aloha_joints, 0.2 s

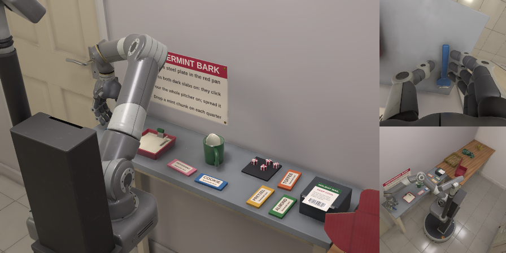R joints -7 50 55 84 -64 79 -54, 528 417 49, 0 2 -100, -17 99 2, 33, tips 0 -31 177, 30 25 179, 0 25 178, -30 24 178. Torso joints 669. Camera -762 -854 1049, 71 49 -51, 55 -84 -5
[-0.122, 0.875, 0.959, 1.467, -1.121, 1.382, -0.945, 0.22, 0.000, -0.031, 0.177, 0.030, 0.025, 0.179, 0.000, 0.025, 0.178, -0.030, 0.024, 0.178, 0.669]

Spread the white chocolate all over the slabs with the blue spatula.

[-0.094, 0.847, 0.970, 1.480, -1.106, 1.397, -0.971, 0.19, 0.000, -0.026, 0.177, 0.030, 0.025, 0.179, 0.000, 0.025, 0.178, -0.030, 0.025, 0.178, 0.669]
